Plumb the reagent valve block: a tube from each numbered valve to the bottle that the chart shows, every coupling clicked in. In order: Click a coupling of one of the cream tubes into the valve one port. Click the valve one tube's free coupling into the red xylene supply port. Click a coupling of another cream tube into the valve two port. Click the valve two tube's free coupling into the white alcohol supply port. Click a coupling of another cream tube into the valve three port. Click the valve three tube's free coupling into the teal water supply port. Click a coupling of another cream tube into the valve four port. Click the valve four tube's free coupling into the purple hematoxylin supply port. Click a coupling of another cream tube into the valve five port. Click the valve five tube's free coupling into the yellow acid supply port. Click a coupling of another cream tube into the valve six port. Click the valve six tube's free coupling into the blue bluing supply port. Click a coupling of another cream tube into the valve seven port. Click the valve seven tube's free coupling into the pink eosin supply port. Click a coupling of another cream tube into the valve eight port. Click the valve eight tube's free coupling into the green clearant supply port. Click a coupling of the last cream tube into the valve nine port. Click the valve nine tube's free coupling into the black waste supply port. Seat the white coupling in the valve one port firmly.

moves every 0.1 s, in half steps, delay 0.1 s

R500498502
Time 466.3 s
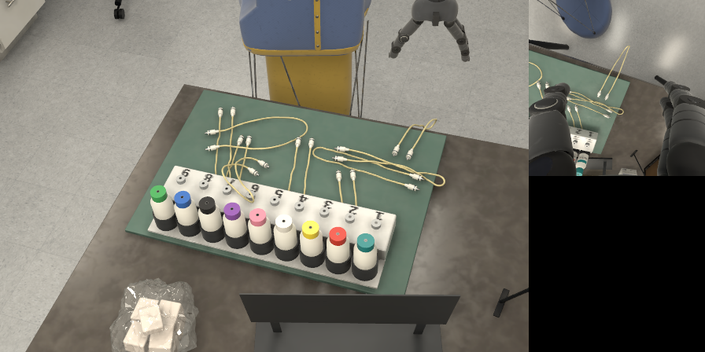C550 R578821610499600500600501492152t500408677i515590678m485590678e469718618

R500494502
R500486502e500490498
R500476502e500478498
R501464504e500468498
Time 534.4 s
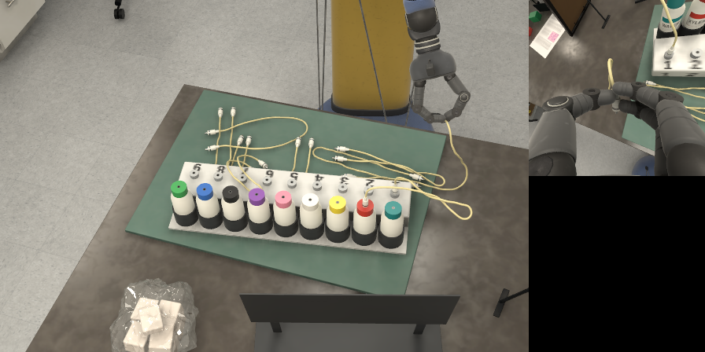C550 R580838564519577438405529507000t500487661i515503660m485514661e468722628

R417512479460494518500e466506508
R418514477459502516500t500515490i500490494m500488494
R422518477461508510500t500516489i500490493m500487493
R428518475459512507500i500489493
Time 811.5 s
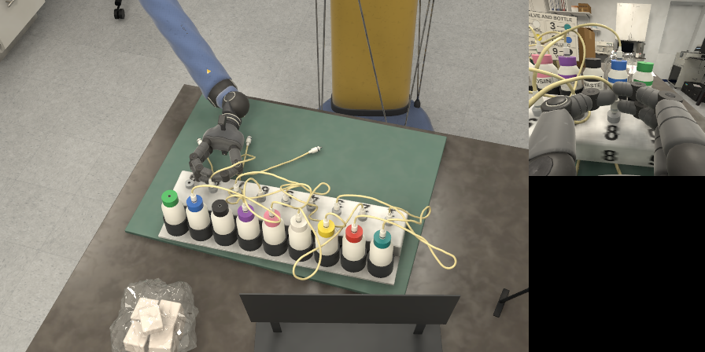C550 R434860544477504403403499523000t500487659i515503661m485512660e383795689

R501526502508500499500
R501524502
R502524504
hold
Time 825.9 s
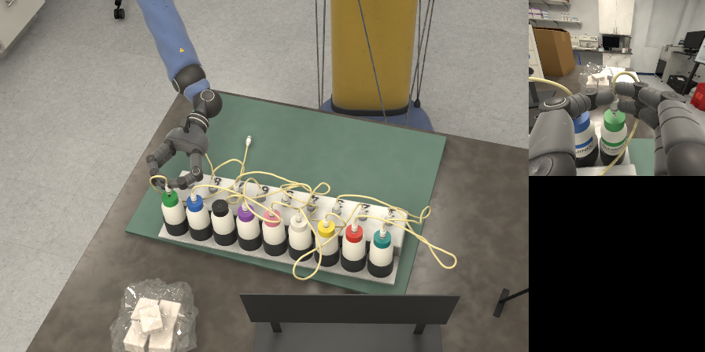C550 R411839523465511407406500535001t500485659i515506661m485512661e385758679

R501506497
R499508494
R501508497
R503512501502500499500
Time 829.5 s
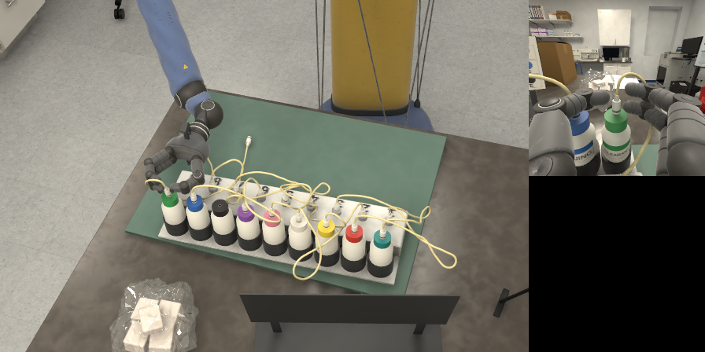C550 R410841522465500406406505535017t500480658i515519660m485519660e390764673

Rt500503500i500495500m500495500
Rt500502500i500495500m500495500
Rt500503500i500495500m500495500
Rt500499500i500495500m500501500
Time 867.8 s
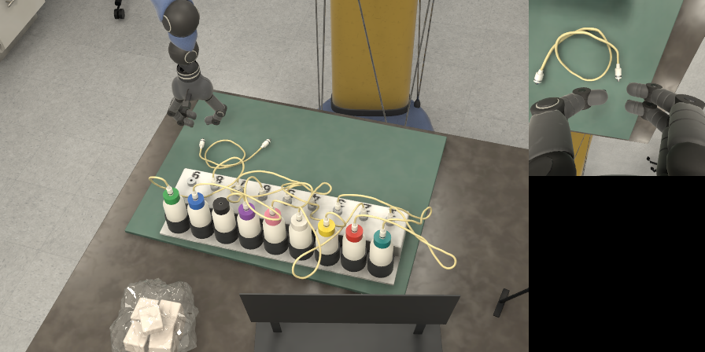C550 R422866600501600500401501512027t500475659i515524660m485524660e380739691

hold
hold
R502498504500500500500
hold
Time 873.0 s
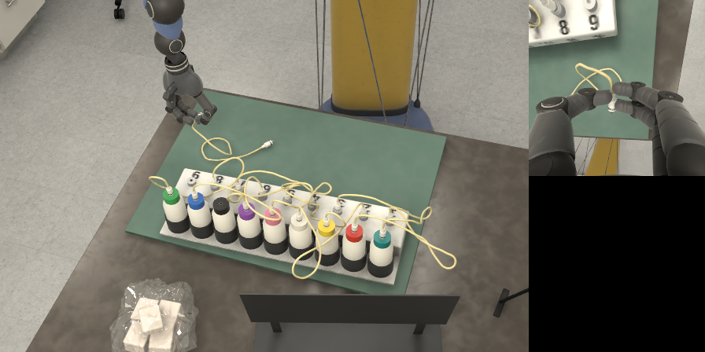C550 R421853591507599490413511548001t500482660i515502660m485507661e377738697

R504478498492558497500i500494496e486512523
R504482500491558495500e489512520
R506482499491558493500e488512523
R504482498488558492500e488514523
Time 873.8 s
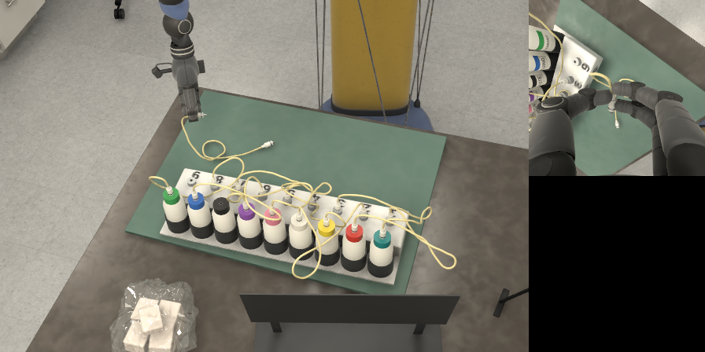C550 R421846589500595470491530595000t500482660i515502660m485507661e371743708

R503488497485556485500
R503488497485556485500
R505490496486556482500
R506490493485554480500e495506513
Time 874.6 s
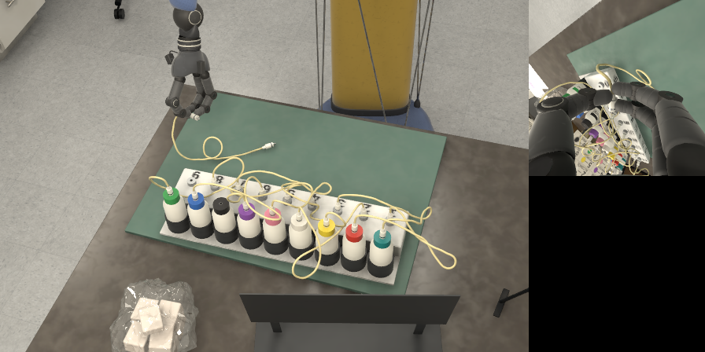C550 R421843586492588453568539562000t500482660i515502660m485507661e369747714

R503494492481550476500
R503494492480550474500
R504494494481550471500e495512513
R504494494479548472500
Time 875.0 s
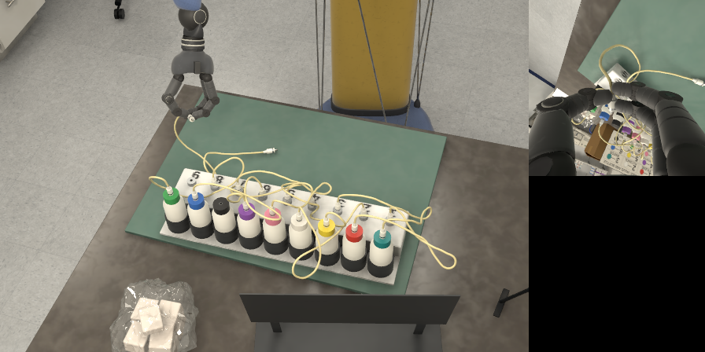C550 R422842584488582445592530525000t500482660i515502660m485507661e367750716

R504496494479546472500
R503496492478546470500
R503496492478546468500
R503498492478544468500
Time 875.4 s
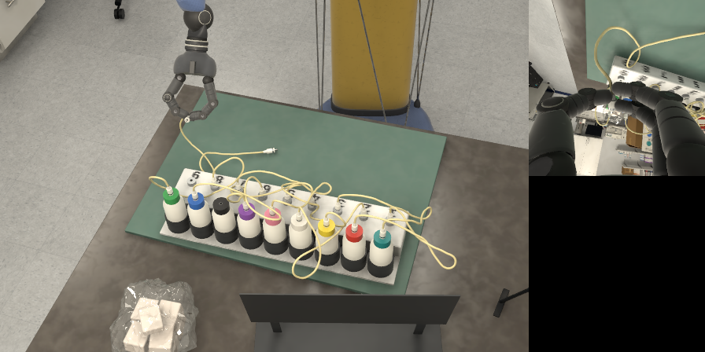C550 R422842581485576437599509486000t500482660i515502660m485507661e367753718

R505500491477544467500e495516509
R503498492476542465500e495510513
R503500492474540465500
R503500492473540464500
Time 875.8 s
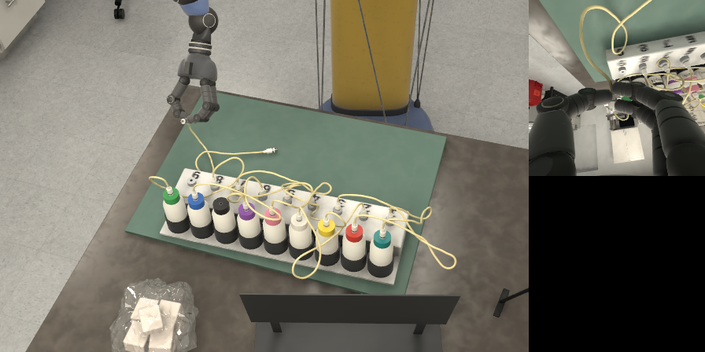C550 R422843579481569430587478456000t500482660i515502660m485507661e366755719

R502498490475538463500
R502502490474536461500
R505502491472536462500
R505502491472536462500
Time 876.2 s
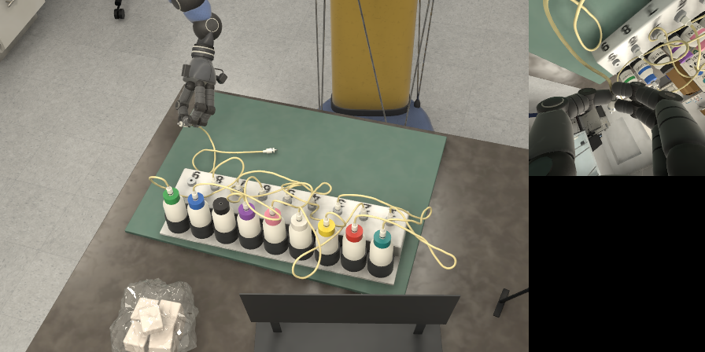C550 R422843576478560423556443440000t500482660i515501659m485507661e365761721

R504502489472534460500
R502502490471530458500e496518515
R500504491472530456500
R500502491472528456500
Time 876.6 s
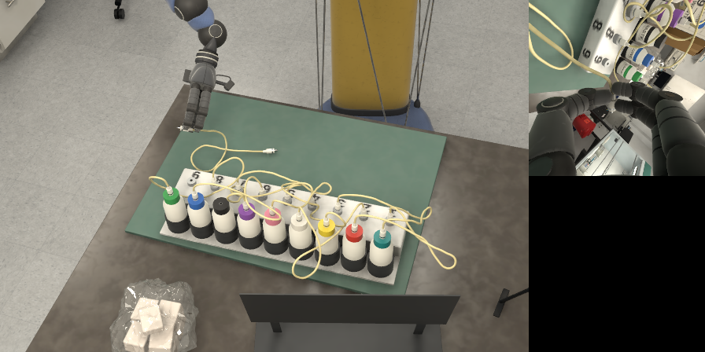C550 R422844573476552418522421443000t500482660i515501659m485507661e365764722

R502502490470528456500
R502504490470526456500
R502506490470524456500
R502506490469524454500e503522497
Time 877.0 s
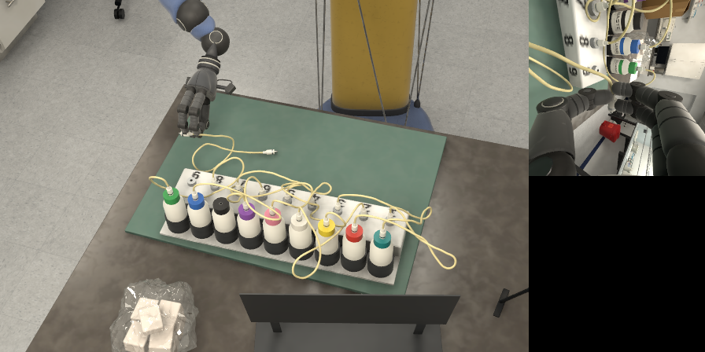C550 R422846570474542413477410464000t500482660i515501660m485507661e365771723

R502506490469522454500
R502506488469520454500
R502508488468518453500
R502506490468516453500
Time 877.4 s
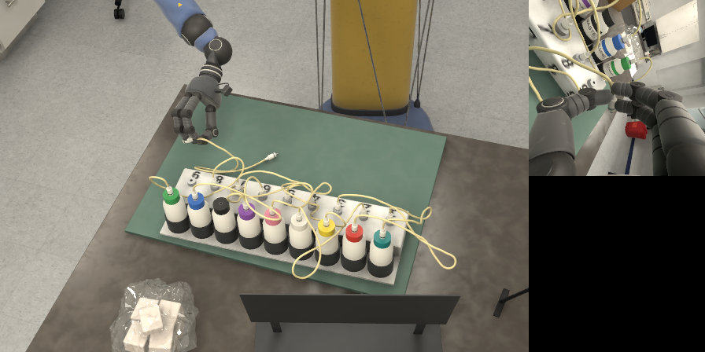C550 R422847567472533410445418487000t500482660i515501660m485507661e366775721

R500508491468516453500e509530481
R500508489468514453500e511532476
R503508486468512453500e513536475
R503510486468512451500e515540474
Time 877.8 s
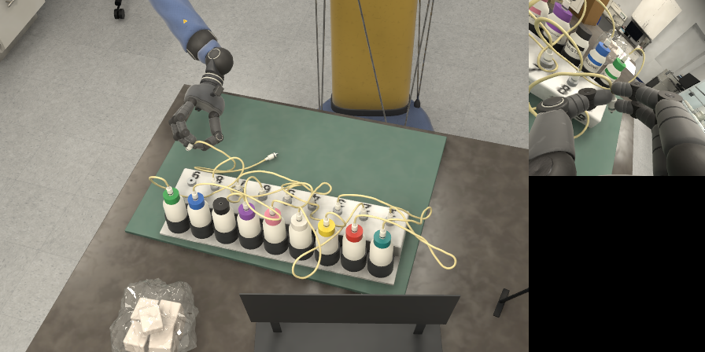C550 R421849564472523407418444511000t500482660i515501660m485507661e368781718

R502512484468510451500e517544473
R500514480469508454500e518546472
R497516477472506460500e520542470
R495520469476504469500e522538464
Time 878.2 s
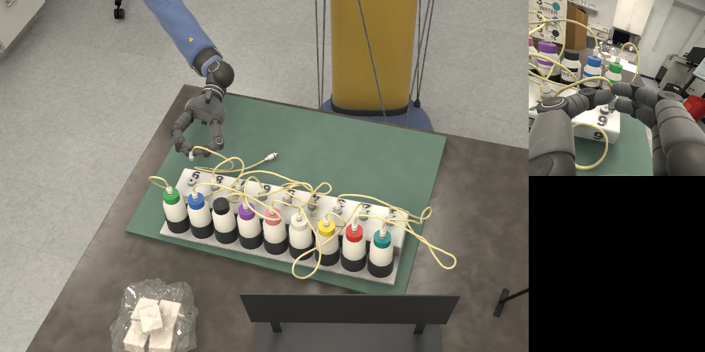C550 R420853559472511405405486527000t500482660i515501660m485507661e372791711

R495520463482502479500
R494516461
R493510468497502499500
R498502486
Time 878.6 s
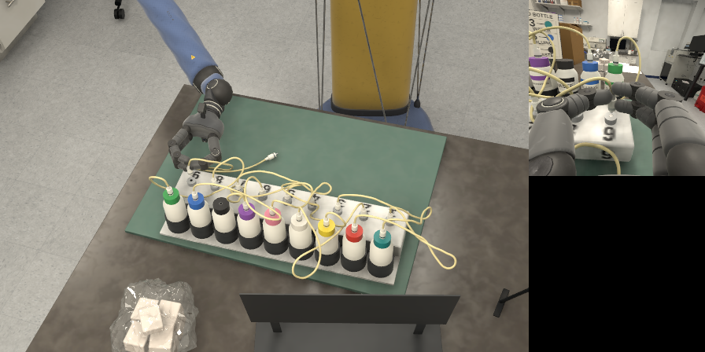C550 R418857552472506404404497528000t500482660i515501660m485507661e375796706

Rt500510494i500495497
Rt500507496i500497498m500493497
R503496501t500506496i500498498m500494497
hold
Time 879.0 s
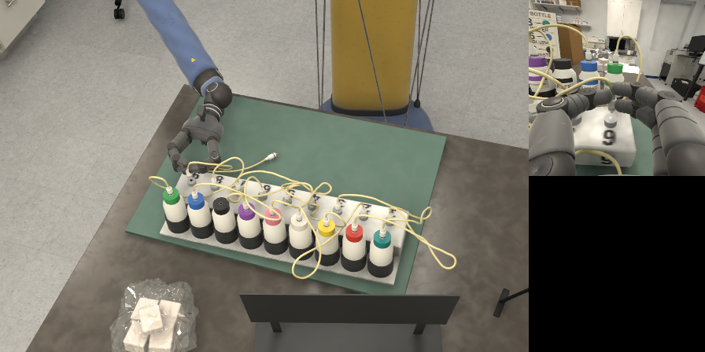C550 R418857551471506404404497529000t500482660i515501660m485507661e376797705

R503496501
hold
R503496503502500499500
R505500507507500497500
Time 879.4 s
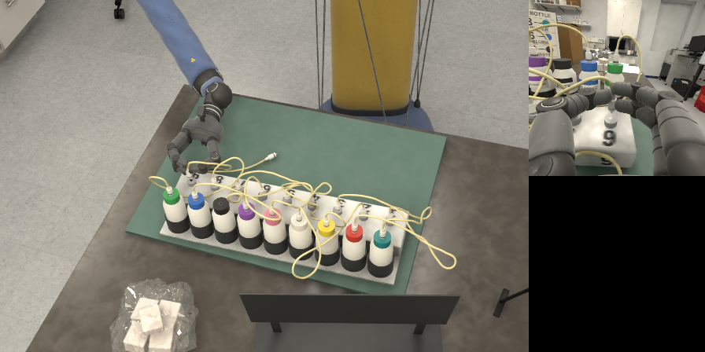C550 R418857550471507404404497529001t500481660i515502660m485507661e376797704

R505504511509500496500
R503504507506500498500t500507496m500493497
R503506501m500494497
R502506495
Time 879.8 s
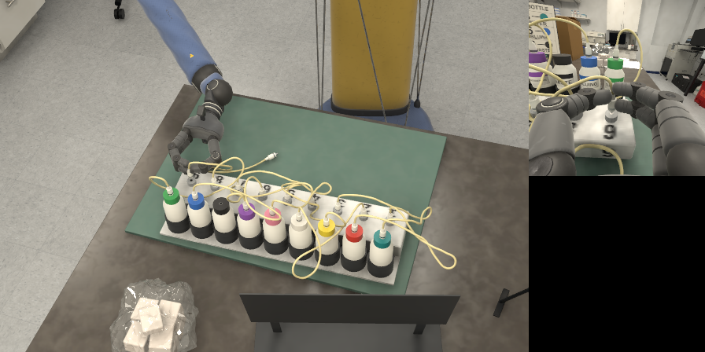C550 R419859551471512405404498529001t500481660i515502660m485507661e375796706

R501506493
R501508497i500497498m500493497
R501514502503500501500t500508496i500496498e502498495
R501518502506500499500t500509495i500495497m500492496
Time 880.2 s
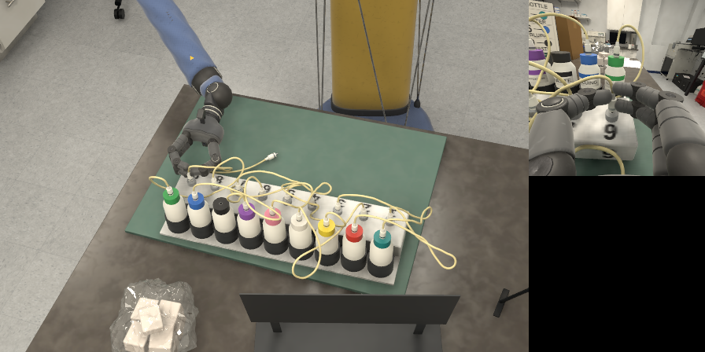C550 R418861550471512405404498529001t500481660i515502660m485507661e375796705

R502524499508500499500t500510495m500491496
R501526502506500499500t500511494i500494496m500490495
R501522502t500511494i500494496m500489495
hold
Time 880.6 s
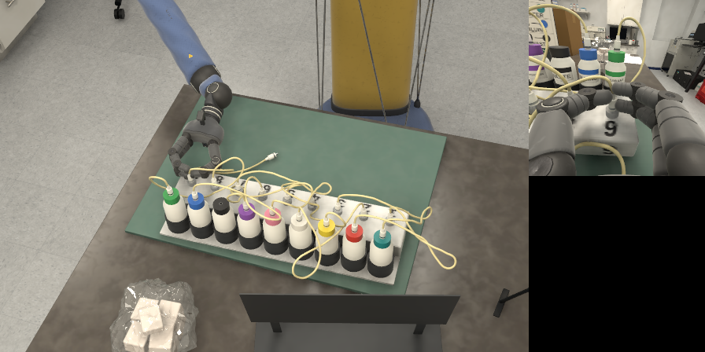C550 R418862550472515405404498529000t500482659i515502660m485508661e375795705

R501518502
R501510502501500502500
R502502504499500503500
hold
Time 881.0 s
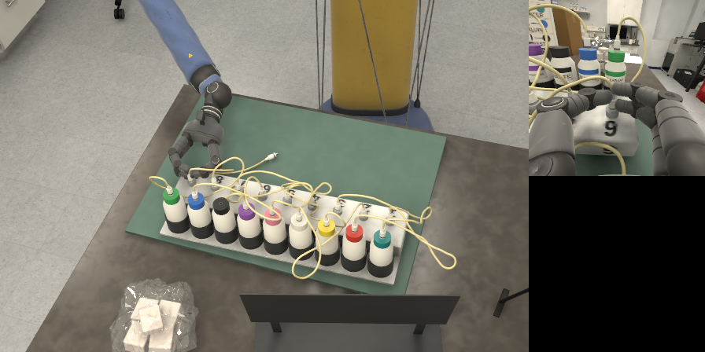C550 R418862550472516405404498528000t500482659i515501659m485508661e375795705

R501502502
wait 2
R503500501i500495497m500490495
Rt500506496i500502499m500497497
Rt500499498i500514500m500508498
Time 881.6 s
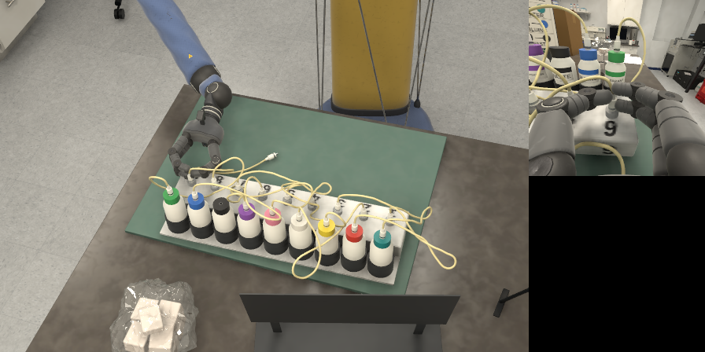C550 R418862550472515405404498528000t500482660i515501659m485508661e375795706

R501498502t500495499i500519500m500513499
Ri500518501m500514500
Rt500495501i500510501m500509501
Rm500503500
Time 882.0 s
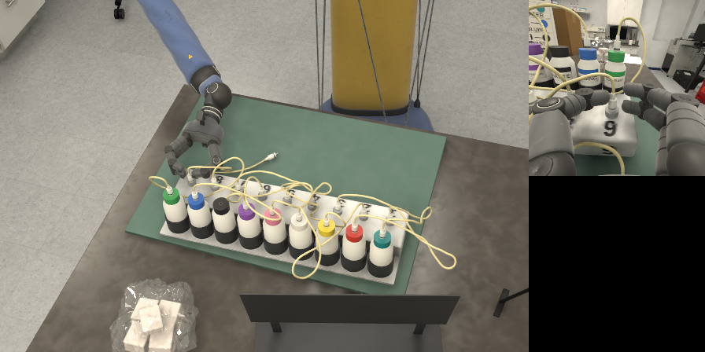C550 R418863550472515405404498528022t500477659i515521660m485521660e375795706

R503496503t500499500
Rt500501500
R503496503
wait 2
R509494520t500498500i500502500m500502500
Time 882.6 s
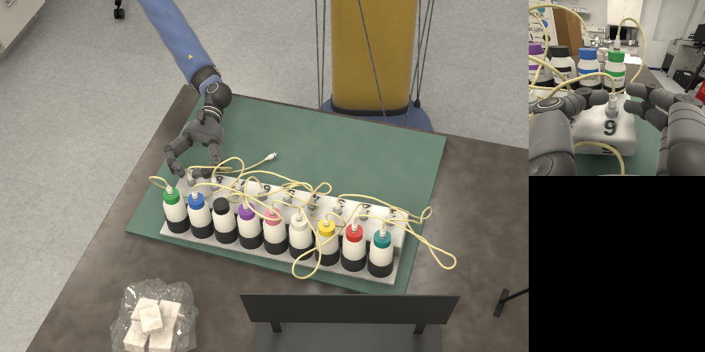C550 R418862551471515405404498528022t500477659i515522660m485522660e375795706

R515490539e492496517
R522484556i500501500e489490520
R530480563500498504500
R540476566511492519500
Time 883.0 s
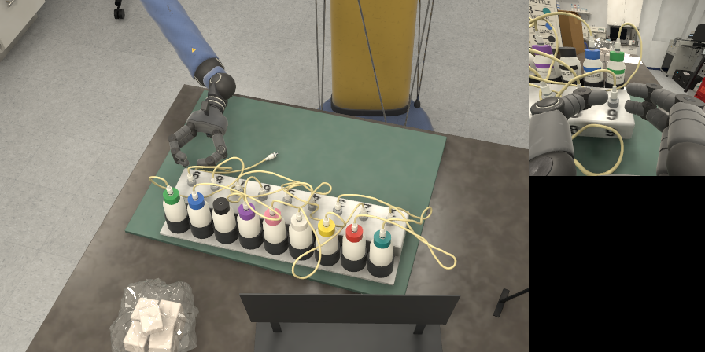C550 R422860560472515405404497528026t500475659i515524660m485524660e373794709

R547472562523486538500
R543474549532478554500e477450538
R538480532538472562500e477440538
R532482523538468567500e480442535
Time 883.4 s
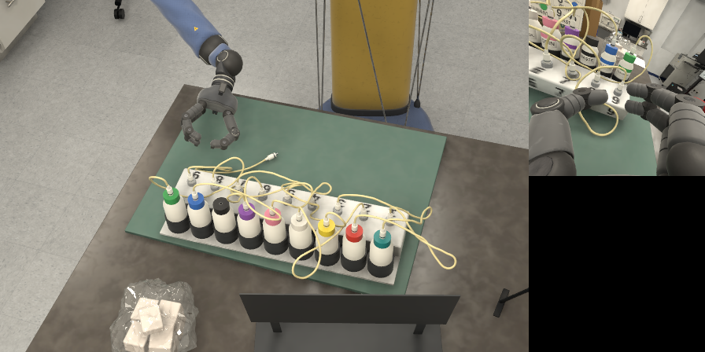C550 R431855572478527406410457508026t500475659i515523660m485524660e368785718

R530484520538464567500
R529484516538462567500
R529486516538460567500
R532486514535456565500e496458502
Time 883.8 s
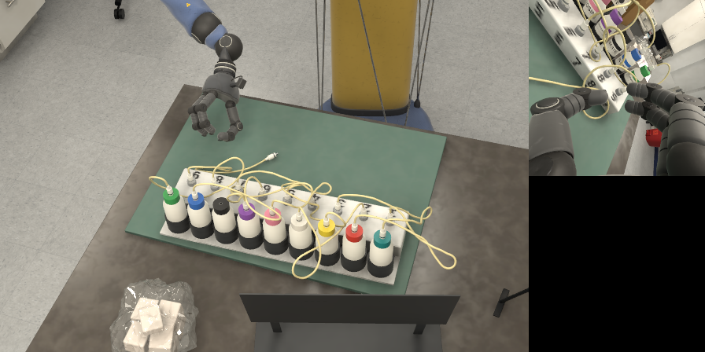C550 R437853575485540410440424476026t500475659i515523660m485524660e366777722

R531486511534454564500e500458489
R530486509532454563500e504460479
R533488510532452563500
R534490509532448563500
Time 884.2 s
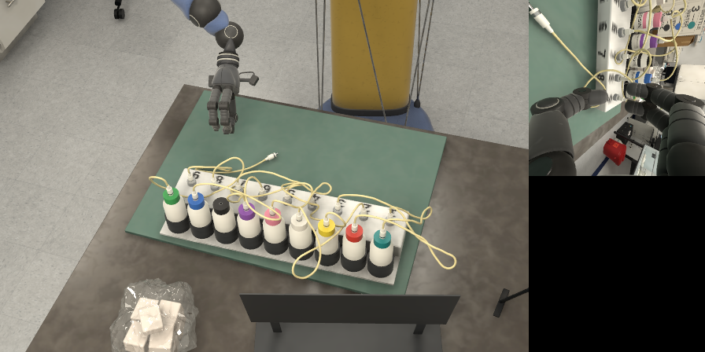C550 R444851578493556418503418443026t500475659i515523660m485524660e366767718

R532490508531448561500
R531490506528446560500e516458447
R535490505527444558500
R535492505527442558500
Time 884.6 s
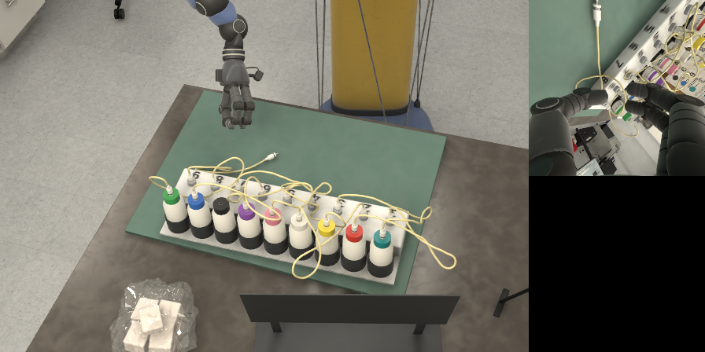C550 R450851580496568427554440441026t500475659i515523660m485524660e369761711

R534494503527440556500
R534494503528438553500e531460436
R532494503527438552500e535456435
R531496502526436550500e537460436
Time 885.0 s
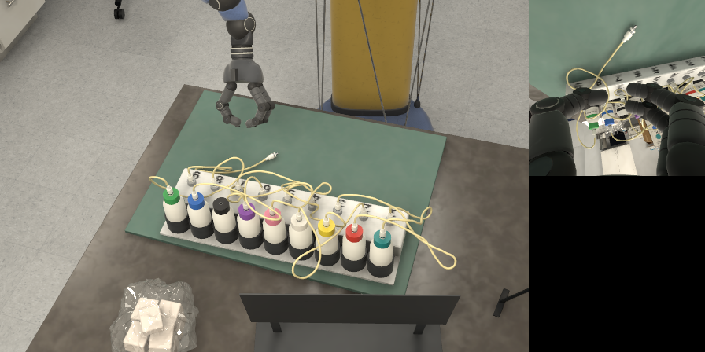C550 R457850581497579439593480469026t500475659i515523660m485524660e374753698

R531498502526434545500e537462440
R529498501527432543500e537462445
R529498501526430541500e541464443
R527502501525428537500
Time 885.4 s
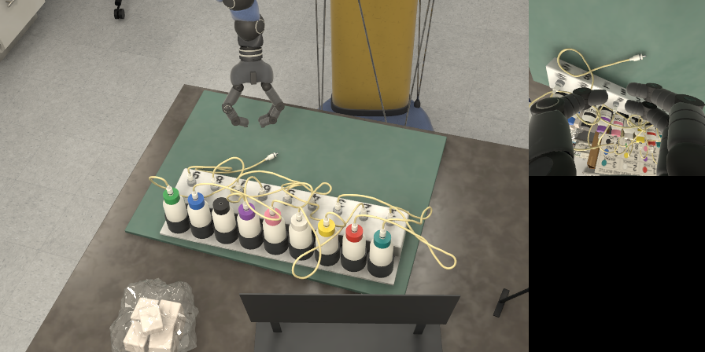C550 R463851582496589455595518527026t500475659i515523660m485524660e385742682

R527502501525428533500
R524502500526426530500e540474452
R522504501525424528500e541472454
R520506500525424522500e542480456
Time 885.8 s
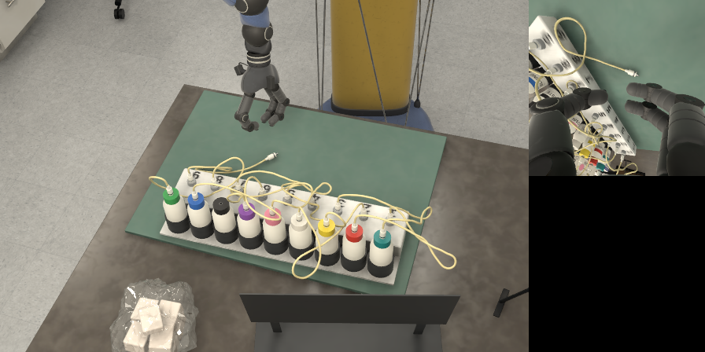C550 R468852582496595469564526572026t500475659i515523660m485524660e391738675

R519506498525422517500e539484459
R515508500524422516500e536486463
R513510501523420512500e537488464
R513514501520422506500e532494469
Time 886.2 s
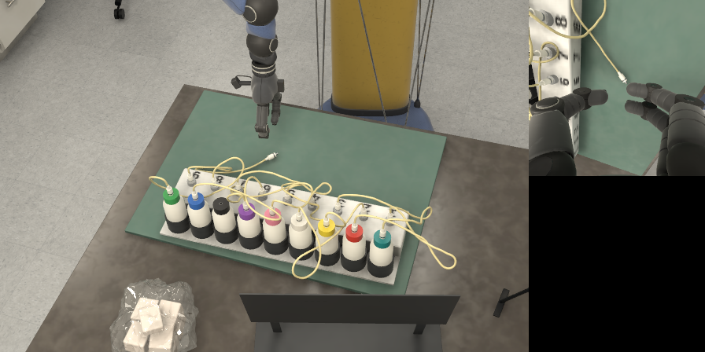C550 R471855582497599487500513599026t500475659i515523660m485524660e402732664

R513516501519426503500e530498469
R510520502516436502500e526502474
R507528501511448500500e524512474
R505534502506468499500e511518484
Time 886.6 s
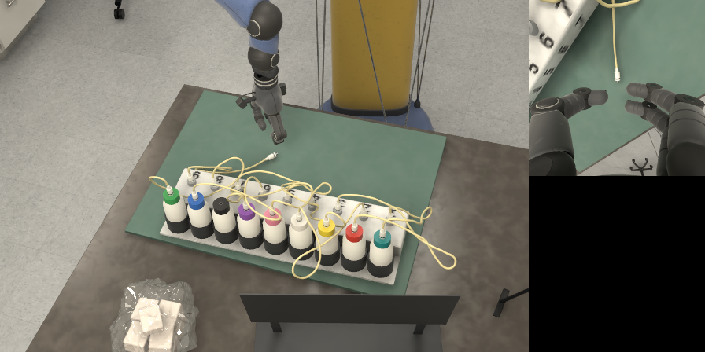C550 R473860582499600498457501590026t500475659i515523660m485524660e407731659

R503534503502488499500e506520489
R501520502
hold
R503496503
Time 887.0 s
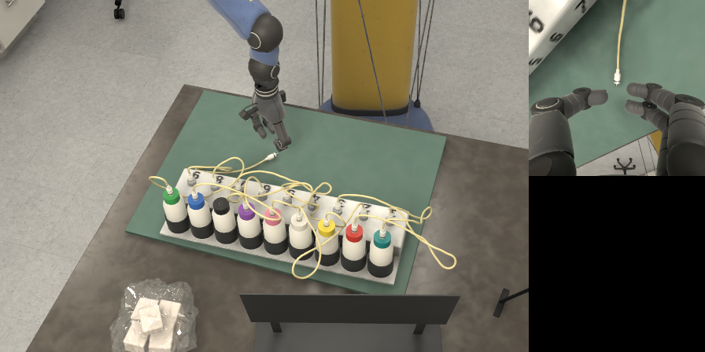C550 R473866582500600500448500585026t500475659i515523660m485524660e409734657

hold
R501498502
R491508495
R483520490
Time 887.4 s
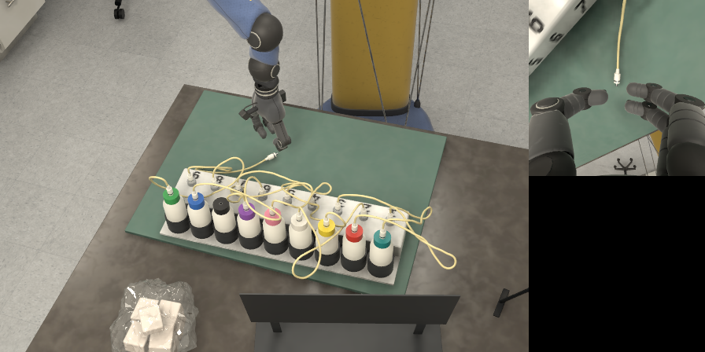C550 R473866582500600500448500585026t500475659i515523660m485524660e408734657

R479532492500502500500
R480540494
R487538495
R495534498
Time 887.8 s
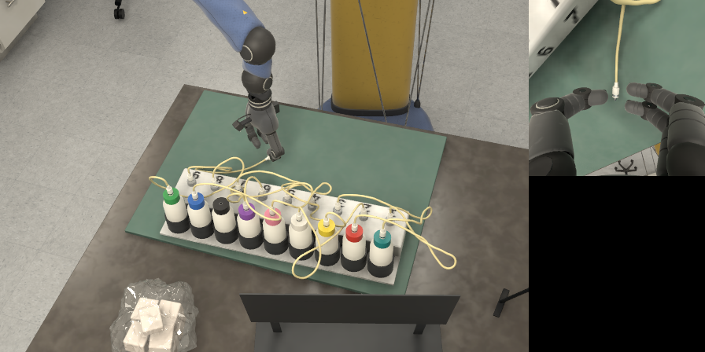C550 R468875579500600500449500586026t500475659i515523660m485524660e408739656

R500530500
R503526501
R502522504
R502518504t500505500i500496500m500496500
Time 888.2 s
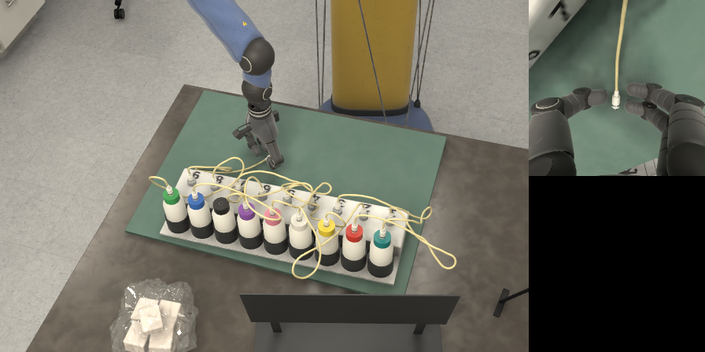C550 R467881579500600500449500586026t500475659i515523660m485524660e408743655

R501510502t500506500i500495500m500495500
R503506501i500495500m500495500
Rt500503500i500495500m500495500
Rt500503500i500495500m500495500
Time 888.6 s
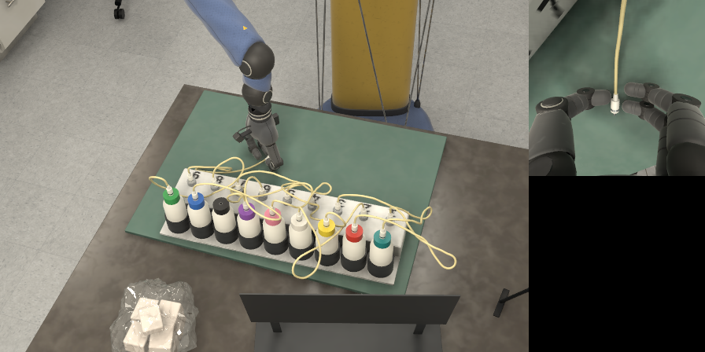C550 R467884579500600500449500586016t500480659i515519660m485519660e409745654

Ri500495500m500495500
Rt500503500i500495500m500495500
Rt500504500i500495500m500495500
Ri500495500m500500501
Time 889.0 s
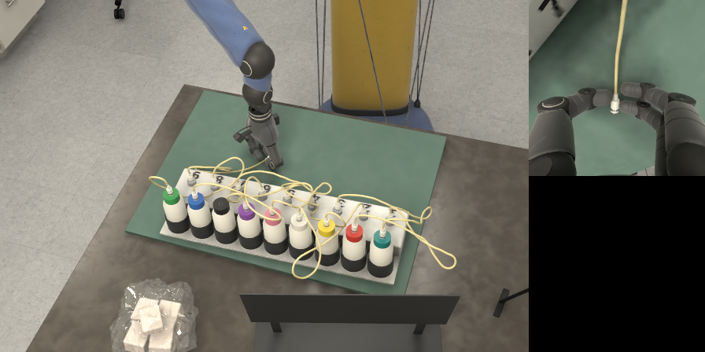C550 R467884579500600500449500586009t500482659i515514660m485514660e409745654

Rt500499500i500495500m500501500
R502500504i500495500
Rt500502499i500500499m500498500
Rt500506497i500498498m500495498
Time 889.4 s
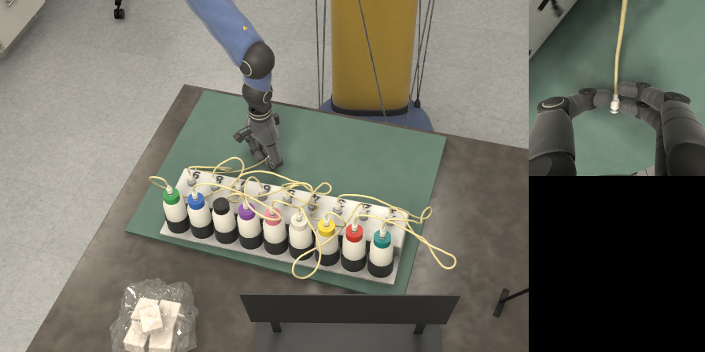C550 R467884579500600500449500586006t500483659i515509660m485514660e408745654

Rt500509496i500496497m500493497
Rt500509495i500494497m500492496
R503498501m500492497
R503496501
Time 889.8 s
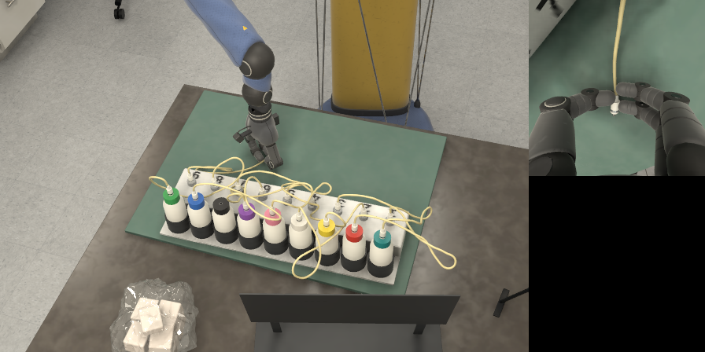C550 R467884579500600500449500586001t500486657i515507658m485513659e408745654

R501490502t500505498i500498499m500494498
R501484502t500504499
R503476501t500503499i500499500m500496499e504488498
R503468503
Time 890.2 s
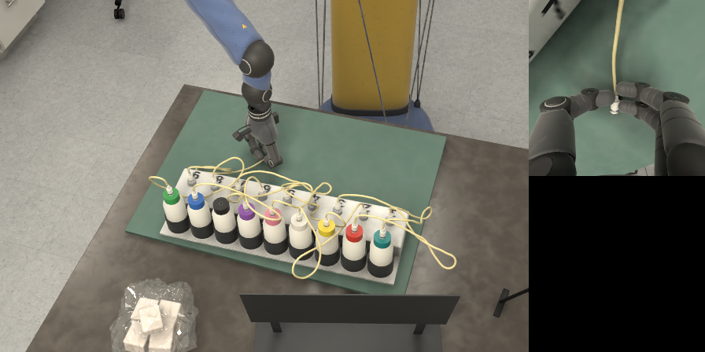C550 R467881579500600500449500586002t500486658i515508659m485513660e408743655

R503460503m500495498
R502458504
R503470501
hold
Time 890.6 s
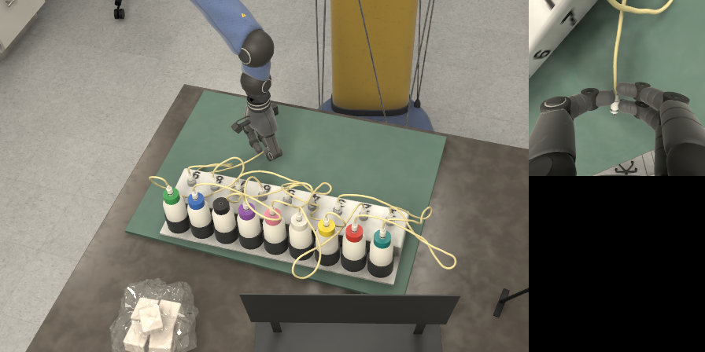C550 R467874579500600500449501586002t500486658i515508659m485513660e407739656

R503498501
hold
hold
hold
R501478502t500505497i500497498m500494497
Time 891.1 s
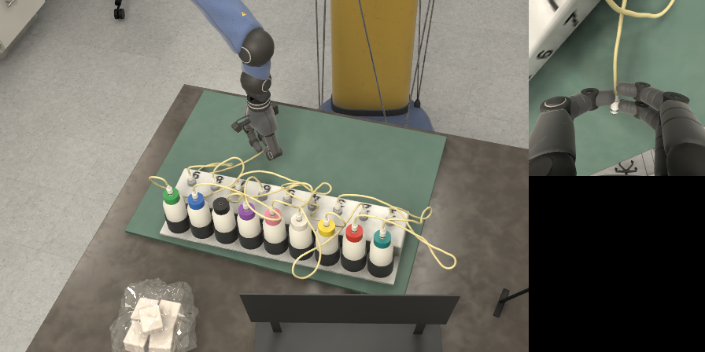C550 R467874579500600500449500586002t500486658i515508659m485513660e408739656

R501456502t500506497i500496498m500493497
R503436501
R504424498498500501500e500462511
R501412493491498504500t500507497i500496498m500493497e497450519
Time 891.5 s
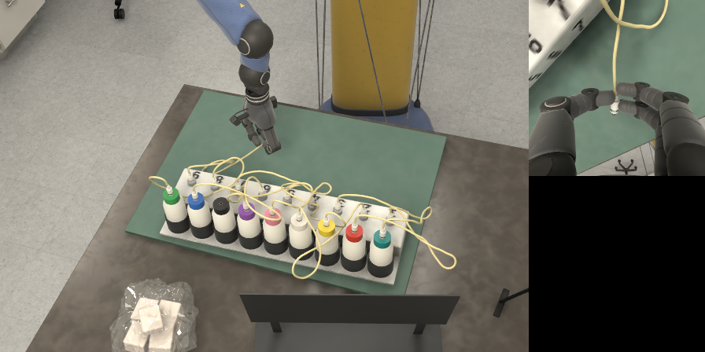C550 R467866579500600500449500586001t500486658i515507659m485513660e407735658

R499404487482494508500t500506497i500497498
R497410484472488510500
R495426478465482511500
R492442473463478510500t500507496i500495497m500492496
